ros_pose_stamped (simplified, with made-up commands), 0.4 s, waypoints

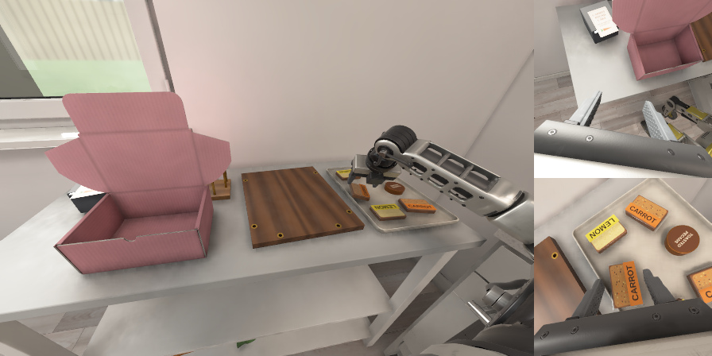R 422 -534 909, 41 -35 -84, -65 -76 0, 66. L 453 354 1112, 36 -35 -87, -70 -72 0, 70. Base. Head -26 32. Camera 121 -39 1228, 76 -37 -53, -44 -90 0
right_pose: {position: {x: 0.4220, y: -0.5345, z: 0.9086}, orientation: {x: 0.900, y: -0.332, z: 0.266, w: 0.099}}
right_gripper: {position: 0.0660}
left_pose: {position: {x: 0.4532, y: 0.3544, z: 1.1118}, orientation: {x: 0.896, y: -0.363, z: 0.238, w: 0.098}}
left_gripper: {position: 0.0700}
base: {forward: 0.0000, left: 0.0000, turn_left: 0.000}
head: {pan: -0.453, tilt: 0.559}

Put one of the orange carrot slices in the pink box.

right_pose: {position: {x: 0.4272, y: -0.5391, z: 0.8881}, orientation: {x: 0.900, y: -0.332, z: 0.266, w: 0.098}}
base: {forward: 0.0000, left: 0.0001, turn_left: 0.000}
